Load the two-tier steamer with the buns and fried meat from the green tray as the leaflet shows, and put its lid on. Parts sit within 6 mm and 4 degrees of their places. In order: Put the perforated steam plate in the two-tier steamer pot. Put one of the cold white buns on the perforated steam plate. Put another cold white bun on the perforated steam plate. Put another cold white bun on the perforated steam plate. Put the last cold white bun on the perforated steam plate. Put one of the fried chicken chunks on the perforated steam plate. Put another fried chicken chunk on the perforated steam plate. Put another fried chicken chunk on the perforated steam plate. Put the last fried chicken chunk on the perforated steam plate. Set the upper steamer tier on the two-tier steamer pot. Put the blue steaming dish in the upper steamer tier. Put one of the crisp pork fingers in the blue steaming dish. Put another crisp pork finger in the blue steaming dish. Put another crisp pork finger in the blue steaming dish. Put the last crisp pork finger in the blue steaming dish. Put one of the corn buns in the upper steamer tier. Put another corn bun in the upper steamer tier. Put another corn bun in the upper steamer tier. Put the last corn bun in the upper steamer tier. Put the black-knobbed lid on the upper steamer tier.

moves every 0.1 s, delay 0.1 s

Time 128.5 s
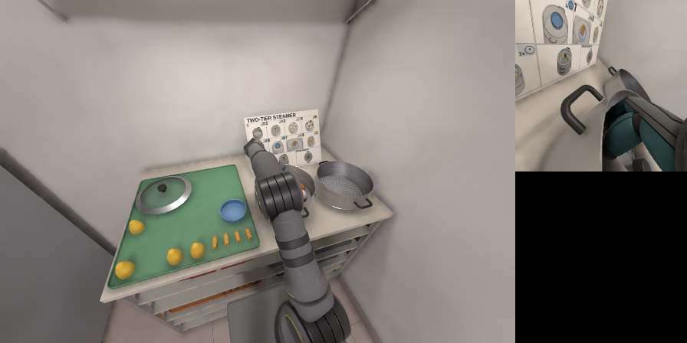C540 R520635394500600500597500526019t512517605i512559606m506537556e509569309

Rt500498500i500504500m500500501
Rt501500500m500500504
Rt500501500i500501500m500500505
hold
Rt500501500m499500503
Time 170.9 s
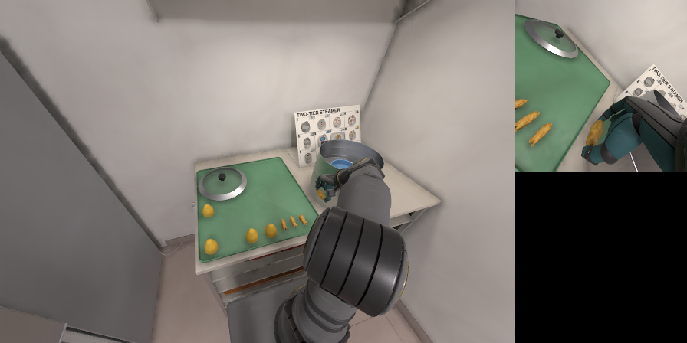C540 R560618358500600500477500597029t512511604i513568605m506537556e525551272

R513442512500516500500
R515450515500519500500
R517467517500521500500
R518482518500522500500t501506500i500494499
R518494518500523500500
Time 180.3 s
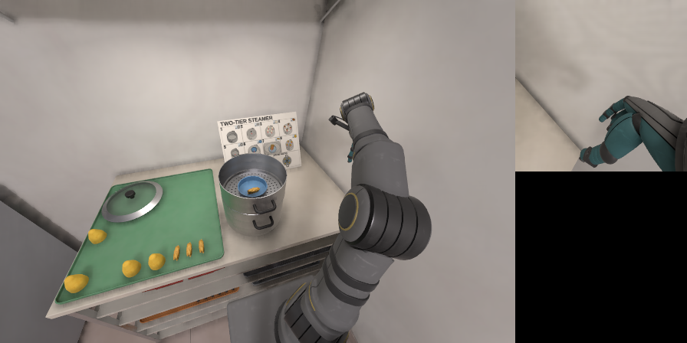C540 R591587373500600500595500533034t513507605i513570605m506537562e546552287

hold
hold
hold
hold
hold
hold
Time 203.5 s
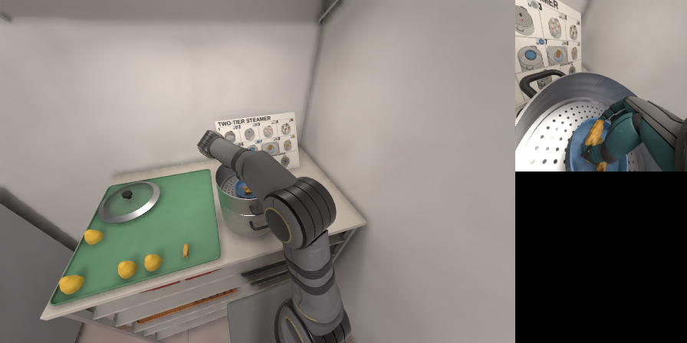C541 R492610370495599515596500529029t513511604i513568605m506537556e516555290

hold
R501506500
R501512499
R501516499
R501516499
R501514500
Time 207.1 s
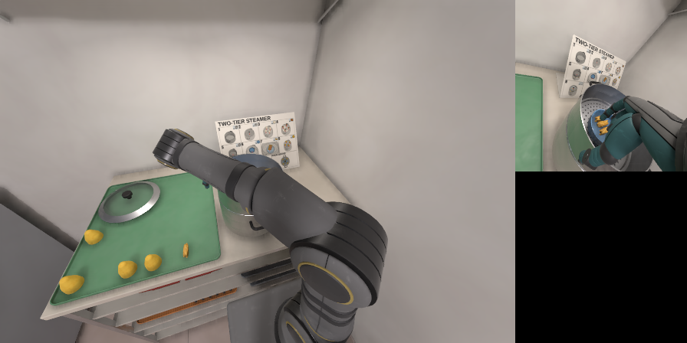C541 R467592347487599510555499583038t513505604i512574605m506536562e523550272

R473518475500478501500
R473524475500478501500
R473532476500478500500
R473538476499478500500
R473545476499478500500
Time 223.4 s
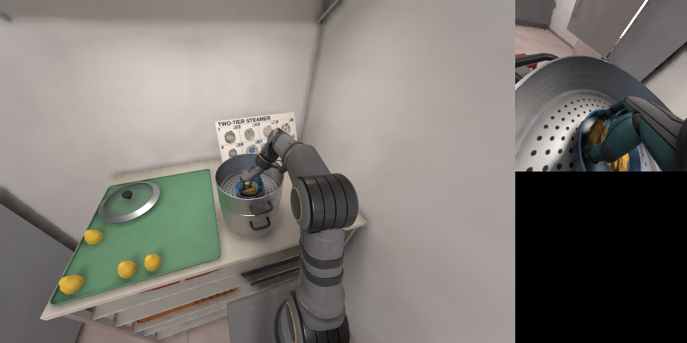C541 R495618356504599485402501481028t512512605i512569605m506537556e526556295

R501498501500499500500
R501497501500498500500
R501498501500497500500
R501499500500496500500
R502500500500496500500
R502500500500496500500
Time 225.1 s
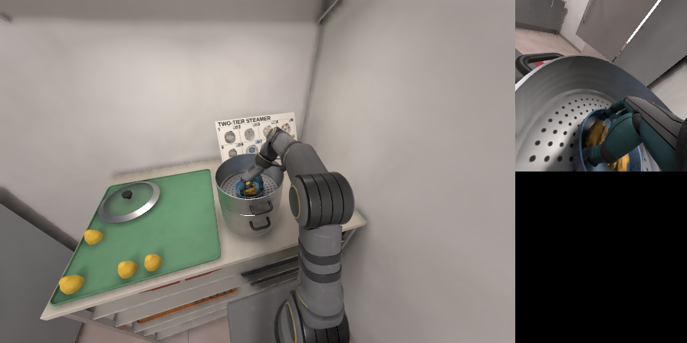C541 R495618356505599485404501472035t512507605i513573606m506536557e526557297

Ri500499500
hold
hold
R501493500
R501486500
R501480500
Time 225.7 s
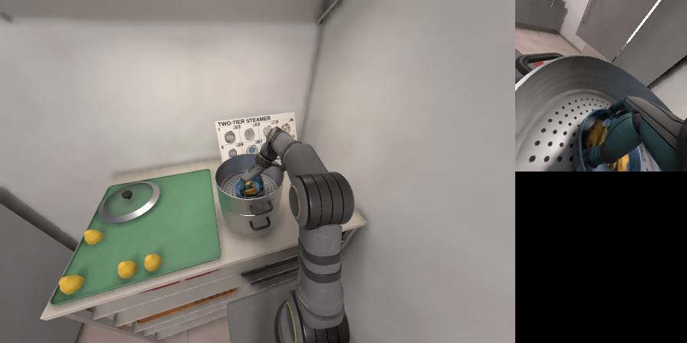C541 R495617356505599485404501472036t512506605i513572606m506537561e526557297

R500480501500500501500t501499500
R499481504503498502500t501500500
R498484507506497503500m500500501
R498486509509496503500
R498488509509496503500
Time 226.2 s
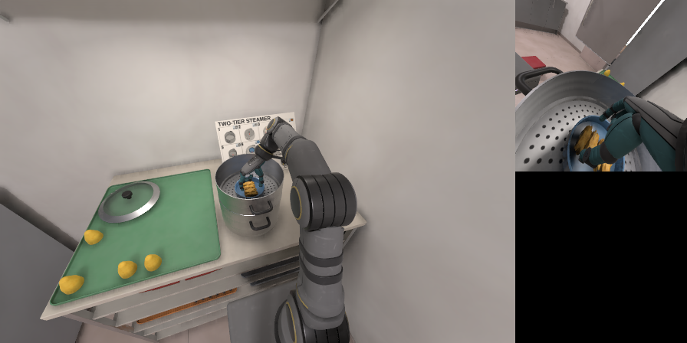C541 R495608358503599490405500470036t513506605i513572606m506536562e527556296

R498490507507497503500
R499493505505498502500
R499496503
hold
hold
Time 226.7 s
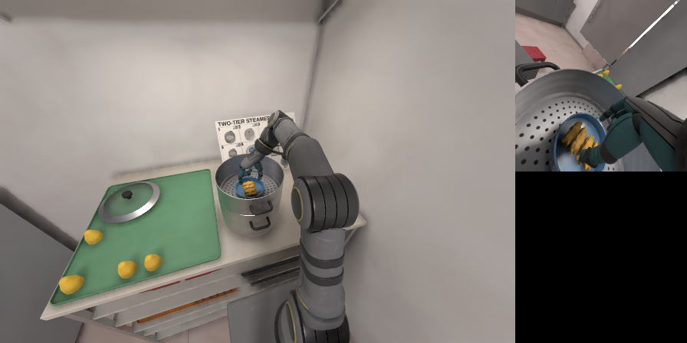C541 R494605361500600499406500466036t513506605i513572606m506537562e527556295

hold
hold
R500507501t500498500i500502500
R500515501501499501500
R500521501
R500522500
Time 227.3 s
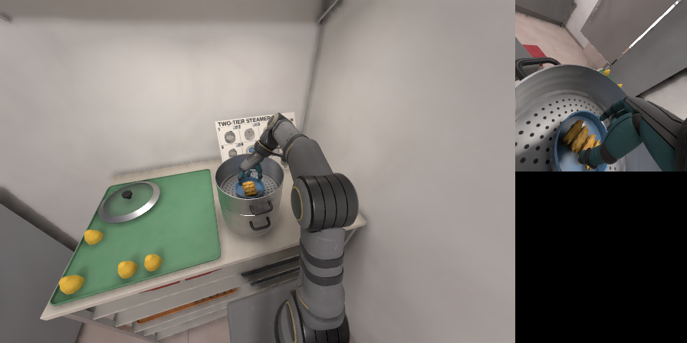C541 R494609361499600500406499466038t513505605i513574606m506537562e527556296

R500519500
R500517500
R500514500
R501512500
R501507500
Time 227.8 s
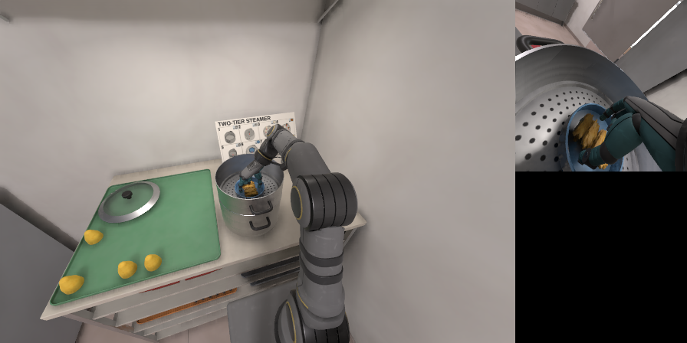C541 R494616361499600500406499465038t513504605i513574606m506537562e527557296

R501503501
hold
Rt500502500i500498500
Rt500507500i500493500
Rt500511500i500489500
Rt500510500i500489500
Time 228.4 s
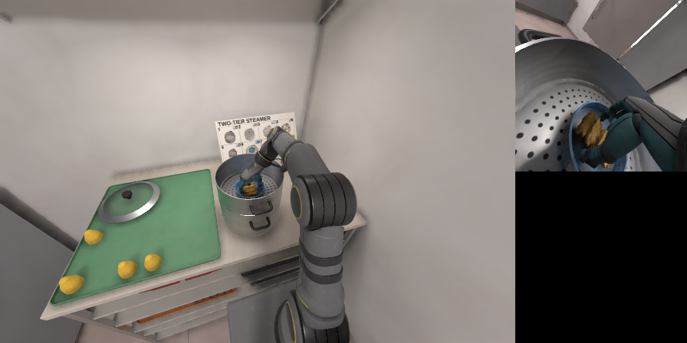C541 R494618361499600500406499465030t513510605i513568606m506537562e527557297

Rt500499500i500499500
Rt500502499i501497499m500500498
Rm500500497
Rt500506499i500495499
Rt500506500i500494500m500500497
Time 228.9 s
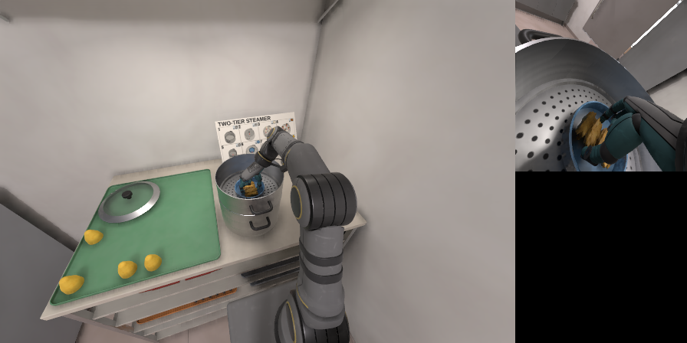C541 R494618361499600500406499465029t513510604i513567605m506537560e527557297

Rt500506500m500500497
hold
Rm500500498
hold
R500499500500501500500
R500498500500503500500
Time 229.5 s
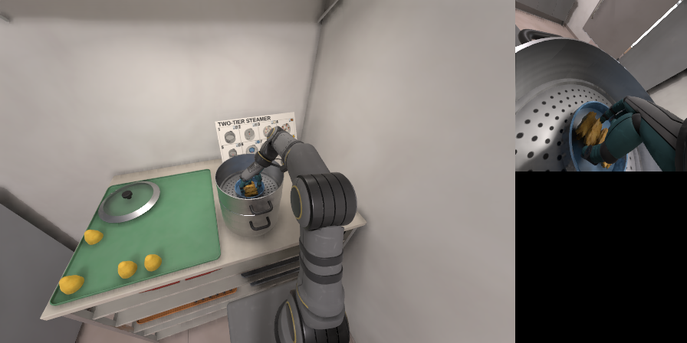C541 R494618361499600500406499466029t513510604i512567605m506537556e527557297

R500498500500504500500
R501499501500504500500
R501500501500504500500
R501501501500503500500t500504500i500495500
R501501500500502500500t500501500i500498500
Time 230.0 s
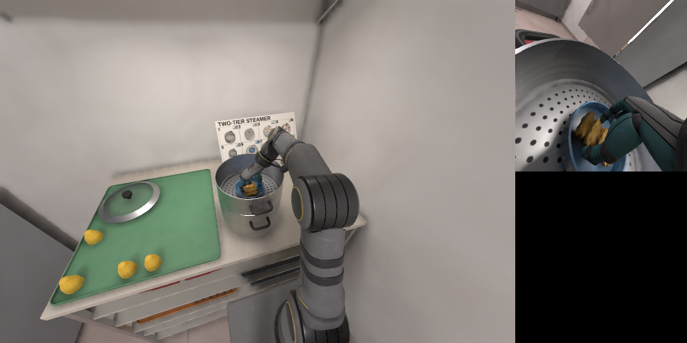C541 R494617361499600500404499471029t513510604i512567605m506537556e527556296

Rt500499500i500501500
Rt500499500i500502500
Rt500498500i500502500
Rt500497500i500502500
Rt500495500i500505500m500500501
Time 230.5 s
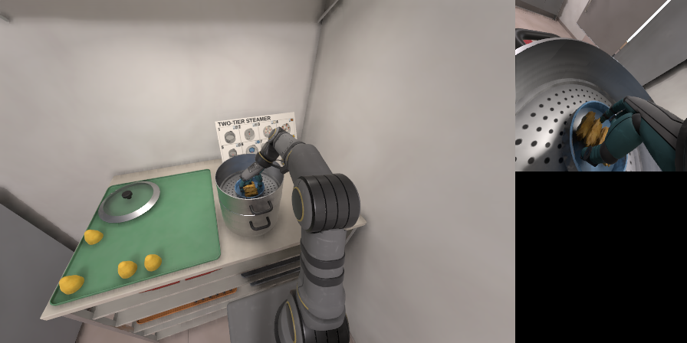C541 R494618361499600500404499472033t513508604i512569606m506537556e527556295

Rt500497500m500500503
Rm500500505
hold
Rm500500503
hold
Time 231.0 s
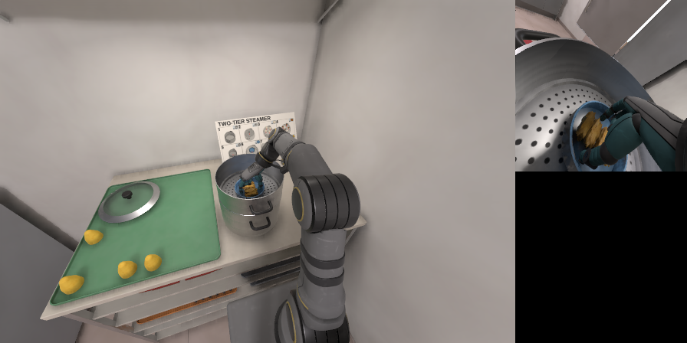C541 R494618361499600500404500472038t513505604i512574606m506536561e527556295

hold
R500491501m500500501
R500482501
R500470501
R500464501
R500457503
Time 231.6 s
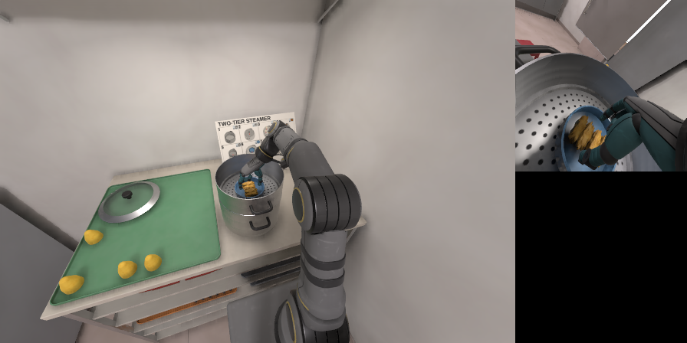C541 R494609361499600500404500472038t513505604i512574606m506536562e527556294

R500454504
R500457505
R500463504
R499473504
R500481503
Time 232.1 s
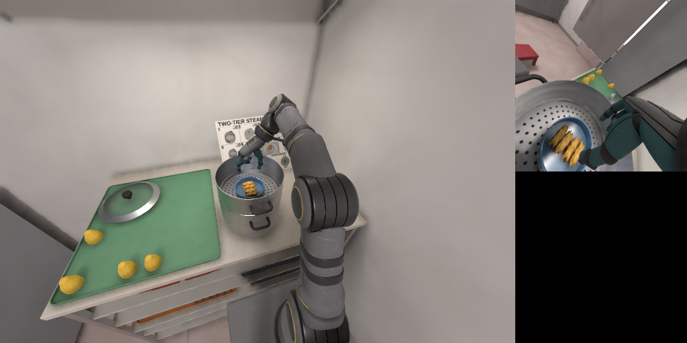C541 R494591363500600500404500472038t513505604i512574606m506536562e527557297

R500490502
hold
hold
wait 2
Rt500499500i501502500m499500503
Rt500494500i503507500m499502517
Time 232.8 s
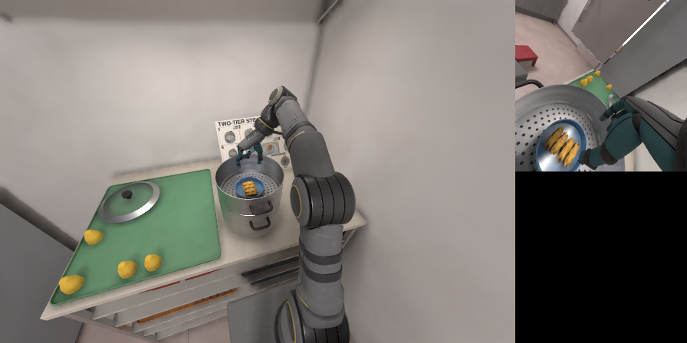C541 R494589363499600500404499472038t513505604i512574606m506536562e527557298

Rt500488500i504512500m498519536
Rt500486499i505513499m498546538
Rm499546525
Rm500536508
Rm500517500
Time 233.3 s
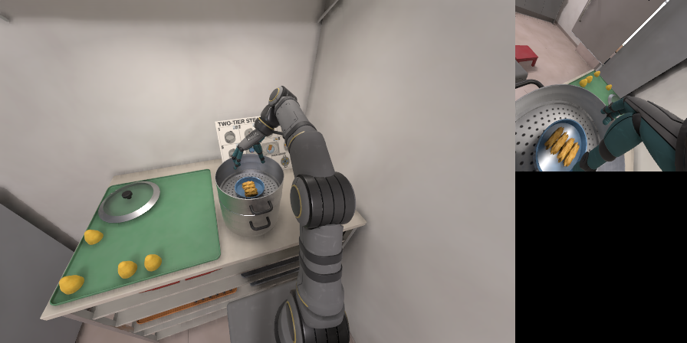C541 R494589363499600500404500472080t513491604i518588605m503578606e527557298

hold
R499500499t500502501i500497501m500497500
R492500495500502500500t500508501i500492501m500490500
R482501488500504500500t500511501i500490500m500489500
R469502479500506500500t500503501i499500500m500501500
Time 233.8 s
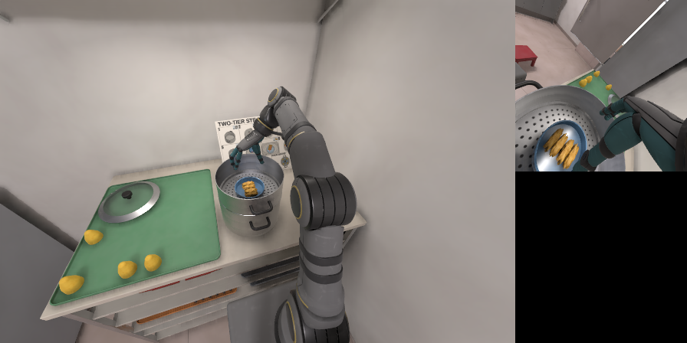C541 R491589362499600500403500474073t513495604i518580607m503580605e526556295

R459503472500508500500t500504501i500501499m500502500
R452504467500510500500t500500499i500502499m500497500
R447505464500510500500t500500499m500496500
R446507463500511500500t500501499i500498499m500495500
R445510462500510500500t500503500i500497500
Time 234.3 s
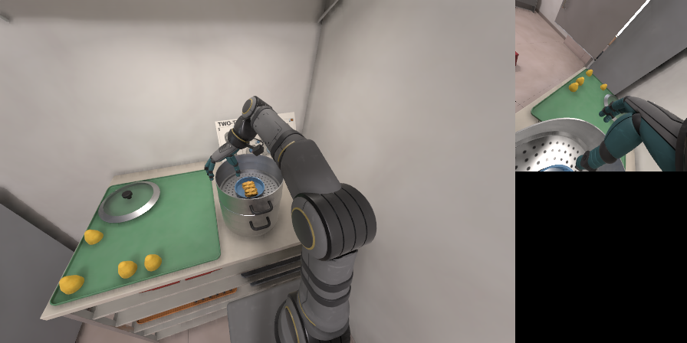C541 R472591349500600500401500486069t513498605i518580606m503578606e525552284

R447516463500510500500t500501500i500501500m500500499
R448521464500510500500t500505500i500498500m500498499
R450526466500510501500t500502500i500499500m501500500
R451530467500510501500t500502500i500499500m500499500
R453534468500509501500t500499500i500499500m500500501
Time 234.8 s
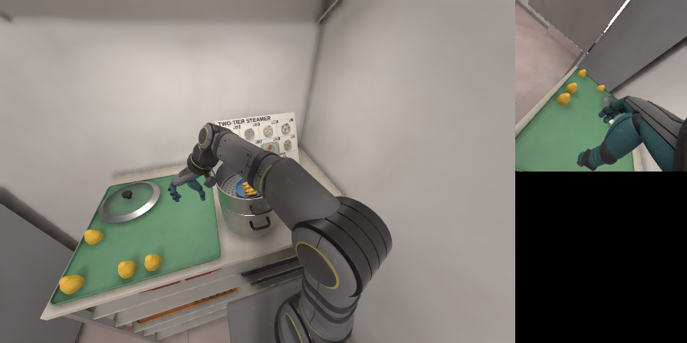C541 R448599333500600500400500502062t513503605i518578606m504576605e524551275

R454538469500509500500
R455539470500509500500
R456540470500509500500
R456539470500509501500
R458538472500508501500
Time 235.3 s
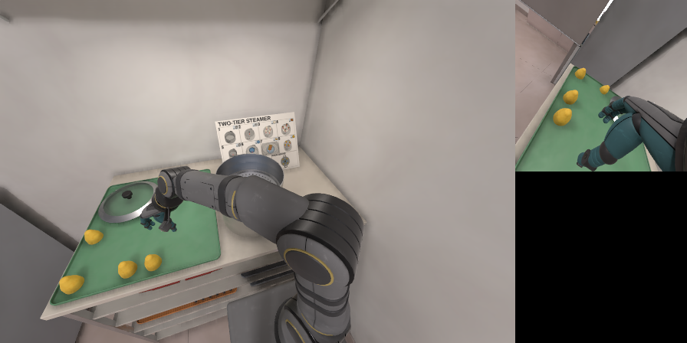C541 R425618318501600500402501518062t513502605i518577606m503576606e518552278

R464534476500507501500
R472530481500505501500
R483524489
R492519495500502500500
R498511499
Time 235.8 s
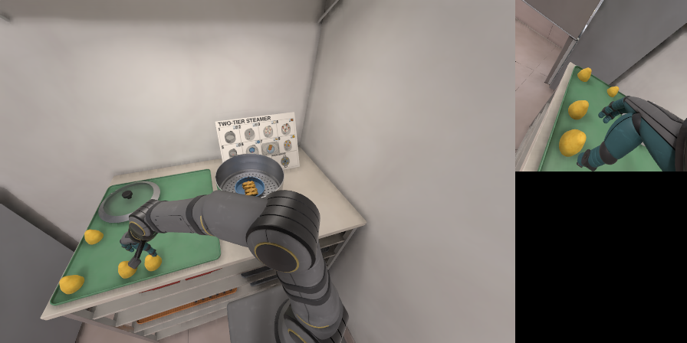C541 R414630310500600500403500525062t513502605i518577606m503576606e509555282

R500505500
hold
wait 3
R501499502
hold
hold
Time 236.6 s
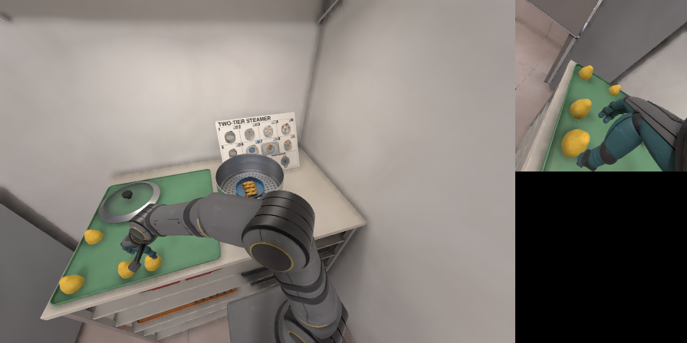C541 R413633310501600500403501526062t513502605i518577606m503576606e508555282

R501499501
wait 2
R501506501
R501514501500500501500
R500524501
R500528501500499501500
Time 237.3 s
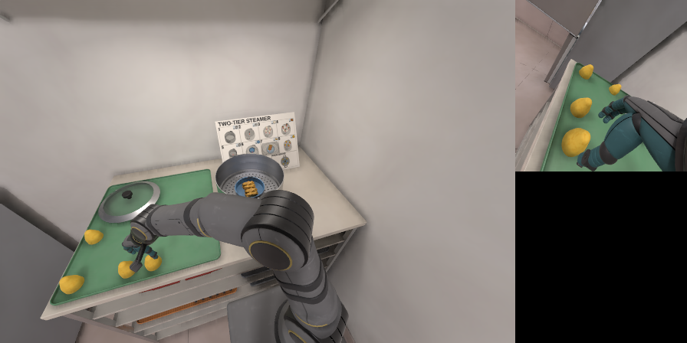C541 R413634310500600500403500526062t513502605i518577606m503576606e507556283

R500529501
R501527501
R501521501
R501515501
hold
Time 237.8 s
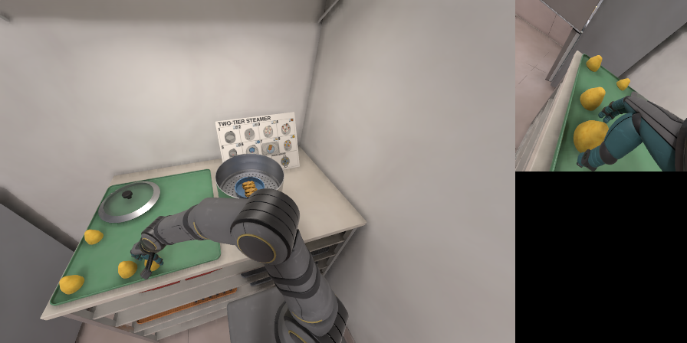C541 R413647310500600500403500525062t513502605i518577606m503576606e503558286

hold
hold
R501499500t500502500i500498500m500497500
Rt500508500i500493500m500492500
Rt500511500i500489500m500488500
Rt500511500i500489500m500488500
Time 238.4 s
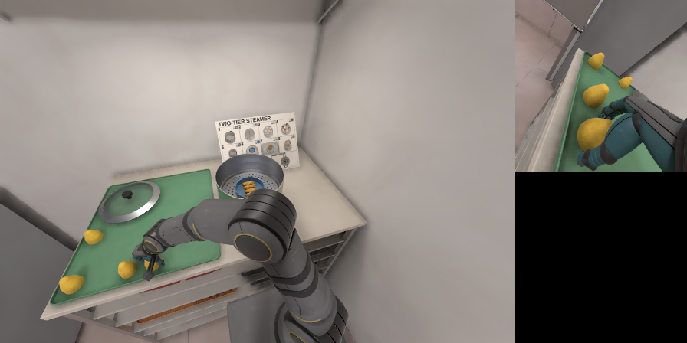C541 R413649310500600500403500525058t513504605i518574606m503573606e502559287

Rt500510500i500489500m500487500
Rt500510500i500489500m500494500
Rt500502500i500499500m500500499
Rt500504499i500500499m500500498
Rt500505499
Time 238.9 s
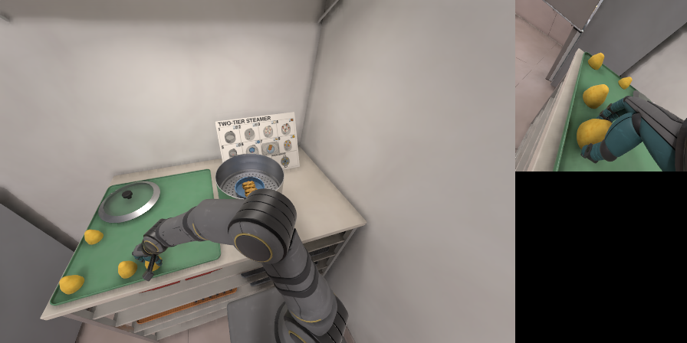C541 R413648310500600500403500525039t513512605i518564606m503563606e503559287

Rt500508499i500495499m500496499
Rt500507499m500495500
hold
hold
Rm500497499
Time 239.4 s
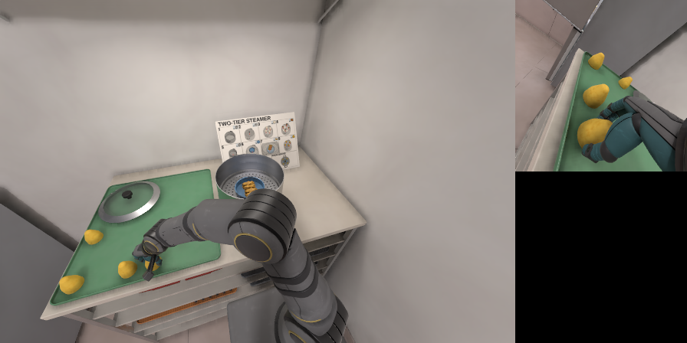C541 R413649310500600500403500525037t513513604i518563605m503562606e502559287

R501498501
R501490501
R503479503
R510466508500501500500
R519457516
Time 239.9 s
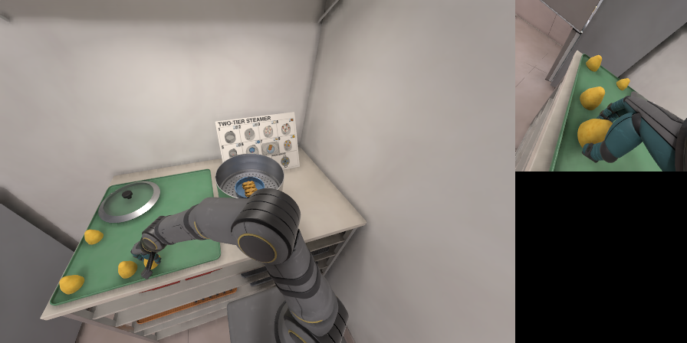C541 R414644311500600500403500525036t513514604i518563605m503561605e504558286

R529453523500502500500
R536453529500502500500
R539455531500502500500
R540455532500502500500
R540455532500503499500
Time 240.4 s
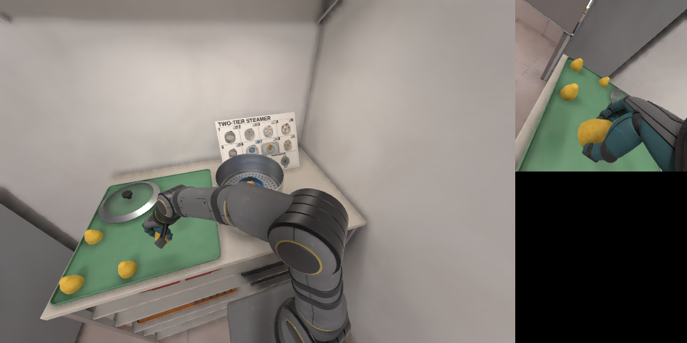C541 R427624321499600500404499528035t513514604i518562605m503561605e517552280

R540455532
R540455533499503499500
R540455533
R542457534499503500500
R543460535
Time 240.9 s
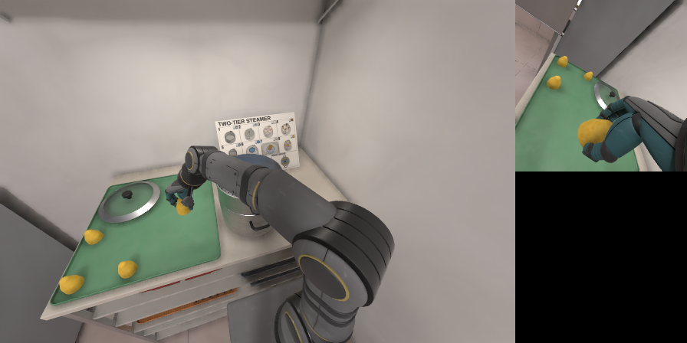C541 R445604335500600500405500531035t513514604i518562605m503561605e524550273

R546466538500503500500
R547471539500503500500
R550478541500503499500
R551484541500503499500
R552491542500503499500
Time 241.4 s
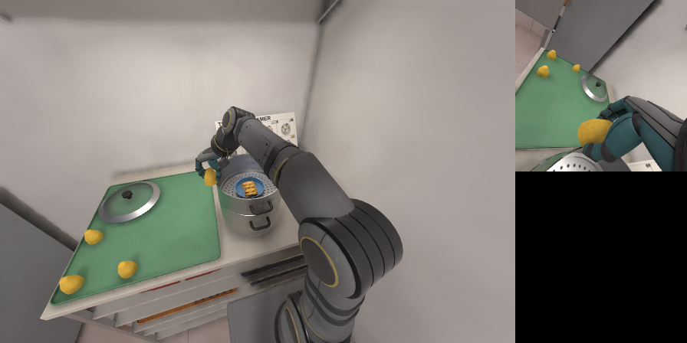C541 R466590352500600500406500535035t513514604i518562605m503561605e526550275

R552496542500503500500
R552499543500503500500
R553500543500503500500
R553503543500503500500
R550509540500503500500
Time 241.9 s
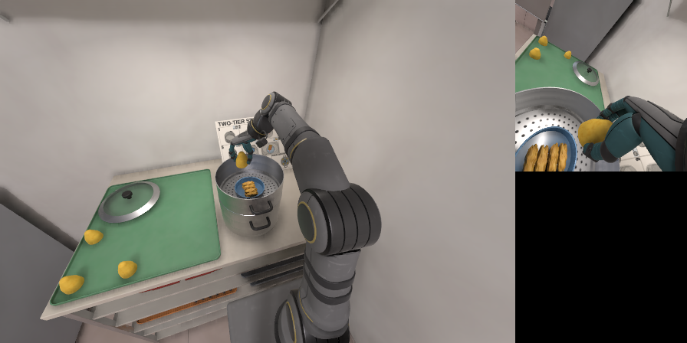C541 R490589371500600500408500540035t513514604i518562605m503561605e527552285

R540526532500503500500
R527540522
R514547512
R506543505
R501533501
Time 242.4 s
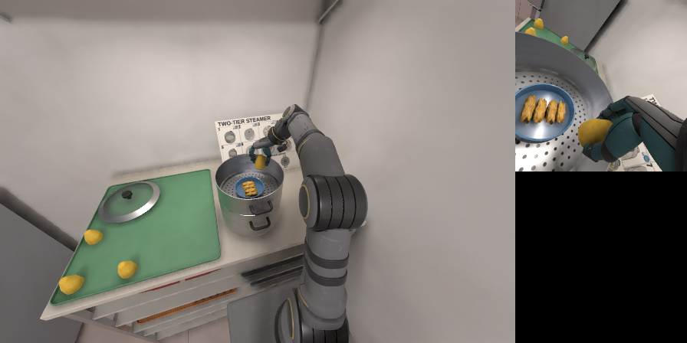C541 R504605382499600500409500542035t513514604i518562605m503561605e530556296

R500523499
hold
R500505500
hold
hold
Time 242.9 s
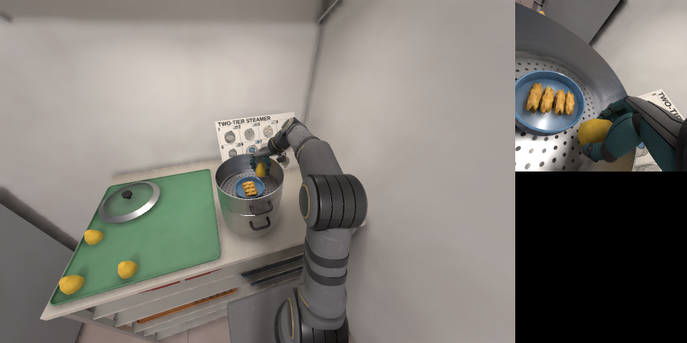C541 R504611382500600500409500542035t513514604i518562605m503561605e530556296

R500499500
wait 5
R500506499
R500513499
R500517499
R500515500t501504500m500499500
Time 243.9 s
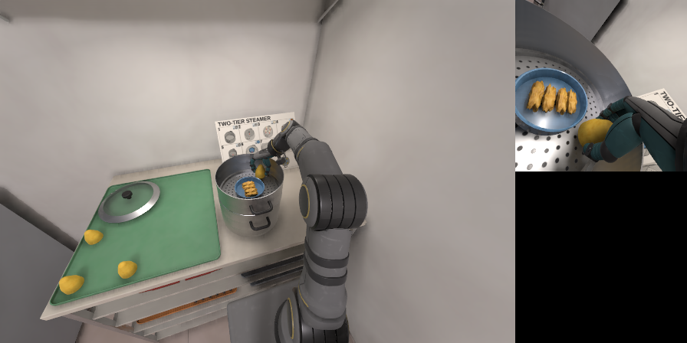C541 R504614381500600500409500542035t513514604i518562605m503561605e530556296

R500509500t500501500i500499500
Rt500499500i500501500m500501500
Rt500499500i500502500m500501500
Rt500498500i500502500m500502500
Rt500497500i500503500m500503500
Rt500494500i500506500m500508500
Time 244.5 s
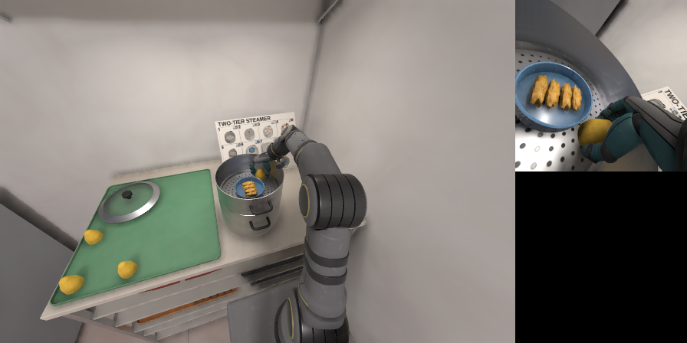C541 R504617381500600500409500542039t513512604i518564605m503563605e530556296

Rt500494500i500507500m500508500
Rt500497500
hold
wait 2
R500492500
R500483500
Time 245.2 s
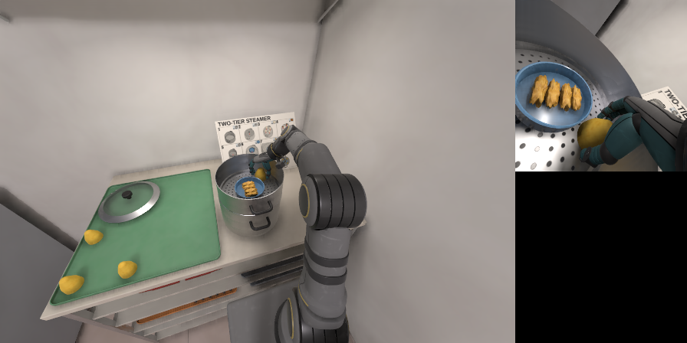C541 R504617381500600500409500542052t513507604i518571605m503571605e530556296

R501470500
R501462500
R501456500
R500455500
R501459501
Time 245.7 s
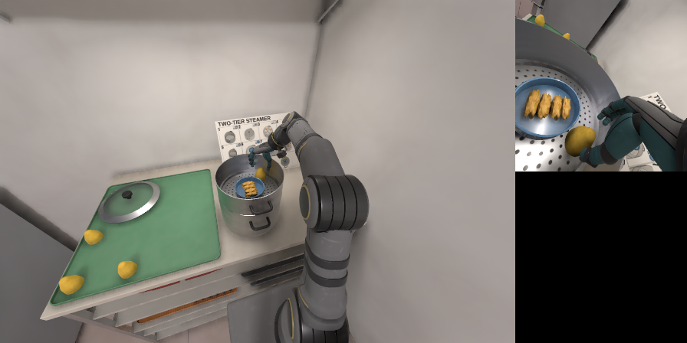C541 R504604381500600500409500542052t513507604i518571605m503571605e530556295

R501466502
R502475502500500499500
R502483502
R502491501
R501496501
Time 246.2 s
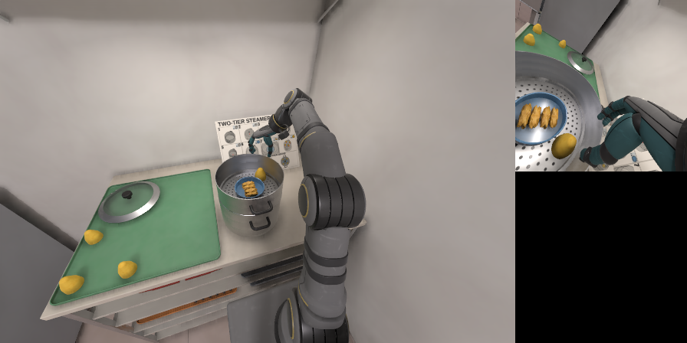C541 R504589382501600500409501542052t513507604i518571605m503571605e530557297

hold
hold
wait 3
B500505500
B500515500
B500526500
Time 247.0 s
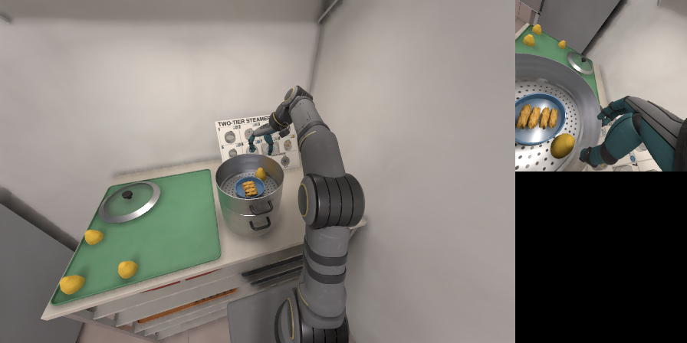C541 R504589382500600500409500543052t513507604i518571605m503571605e529557297

B501537500
B501546500
B501555500
B500562500
B501567500
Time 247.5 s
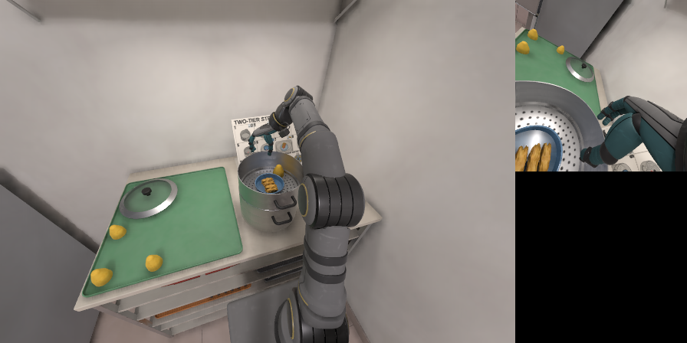C541 R493589378500600500409500542052t513507604i518571605m503571605e519557293

B501570500
B501572500
B501572500
B501570500
B501566500
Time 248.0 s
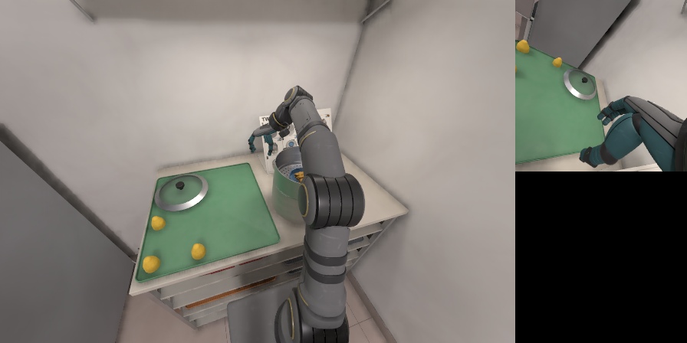C541 R503586381501600500409501541052t513507604i518571605m503571605e533554297

B500561500
B500554500
B500545500
B501534500
B501524499
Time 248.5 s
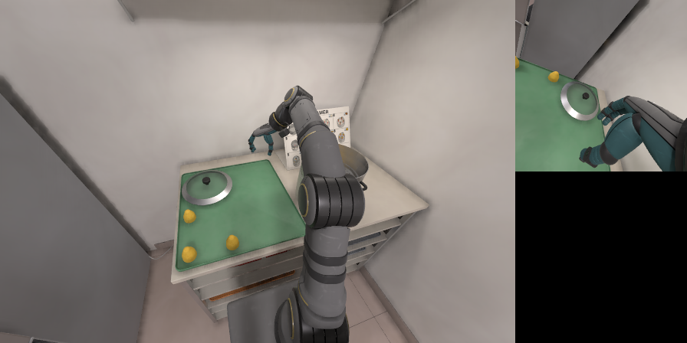C540 R506586383501600500409501540052t513507604i518571605m503571605e535554299

B500513499
hold
hold
hold
hold
